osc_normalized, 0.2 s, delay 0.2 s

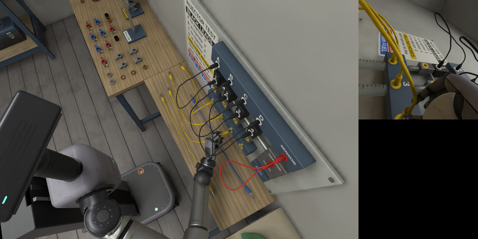R 562 -53 947, 93 25 -28, 0 74 67, 9, tips 13 24 105, 13 55 106, 5 37 62, -8 34 55. Base. Camera 342 -254 1819, 10 38 -92, 89 -44 -8

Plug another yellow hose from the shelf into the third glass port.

[0.000, 0.000, 0.000, 0.000, 0.000, 0.000, 0.97, 0.000, 0.019, 0.000, 0.006, -0.019, 0.000, 0.000, 0.000, 0.000, 0.000, 0.000, 0.000, 0.000, 0.000, 0.000]
